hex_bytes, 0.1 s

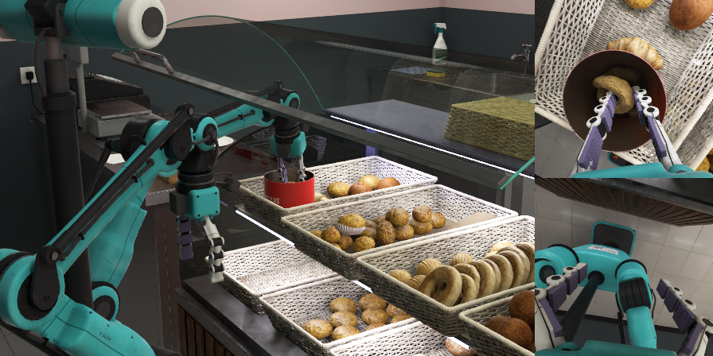R -134 569 1354, 0 100 0, 49 0 -87, 116. L 54 640 2078, 9 97 24, 94 0 -35, 32. Camera 725, -1 28 96, 100 2 0

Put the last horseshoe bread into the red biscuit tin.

8008008008008008000008008008008008008009D8
